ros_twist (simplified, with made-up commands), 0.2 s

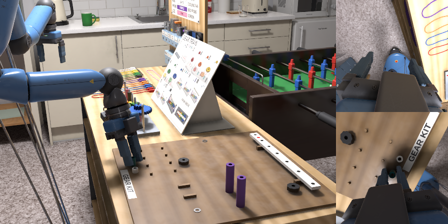R 267 -308 27, 8 -33 -94, -97 -24 0, 25. L 349 538 154, 0 0 -100, 60 -80 0, 94. Base. Camera -214 -1207 524, 52 78 -34, 83 -56 -3

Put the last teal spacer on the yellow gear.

right_twist: {linear: {x: 0.000, y: 0.000, z: 0.000}, angular: {x: 0.00, y: 0.00, z: 0.00}}
right_gripper: {position: 0.000}
left_twist: {linear: {x: 0.000, y: 0.000, z: 0.000}, angular: {x: 0.00, y: 0.00, z: 0.00}}
left_gripper: {position: 0.094}
cmd_vel: {linear: {x: 0.000, y: 0.000}, angular: {z: 0.00}}
